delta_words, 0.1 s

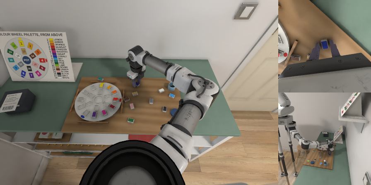R -16 635 552, 0 100 1, 66 0 75, 33. Base. Head -7 53. Camera 667, 0 80 60, 100 0 0

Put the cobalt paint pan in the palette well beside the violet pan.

R right 0 close 33
